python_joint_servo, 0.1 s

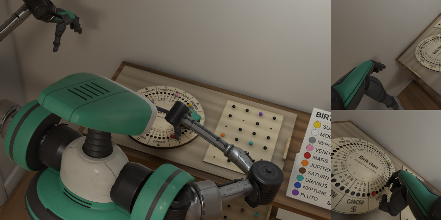R joints 87 37 -84 120 44 -83 75, 487 -23 46, 0 0 -100, 99 14 0, 12, tips 17 27 106, 17 66 108, 7 43 74, -10 40 66, -21 39 59. L joints 100 93 -53 116 91 -88 23, 431 397 286, 0 1 -100, -100 0 0, 96, tips 15 12 123, 21 -106 124, 4 -106 125, -13 -107 122, -28 -104 102. Torso joints 190. Base. Camera -614 -561 1414, 61 33 -72, 53 -85 5
right.servo_j([1.521, 0.645, -1.460, 2.087, 0.765, -1.451, 1.305])
right.gripper.move(0.012)
right.move_thumb(0.017, 0.027, 0.106)
right.move_index(0.017, 0.066, 0.108)
right.move_middle(0.007, 0.043, 0.074)
right.move_ring(-0.010, 0.040, 0.066)
right.move_little(-0.021, 0.039, 0.059)
left.servo_j([1.752, 1.630, -0.928, 2.026, 1.593, -1.543, 0.403])
left.gripper.move(0.096)
left.move_thumb(0.015, 0.012, 0.123)
left.move_index(0.021, -0.106, 0.124)
left.move_middle(0.004, -0.106, 0.125)
left.move_ring(-0.013, -0.107, 0.122)
left.move_little(-0.028, -0.104, 0.102)
torso.move(0.190)
base.move(0.000, 0.000, 0.000)

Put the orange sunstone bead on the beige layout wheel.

right.servo_j([1.528, 0.753, -1.445, 2.041, 0.821, -1.330, 1.159])
right.gripper.move(0.013)
right.move_middle(0.007, 0.044, 0.073)
right.move_little(-0.021, 0.038, 0.059)
left.servo_j([1.750, 1.630, -0.930, 2.027, 1.592, -1.540, 0.403])
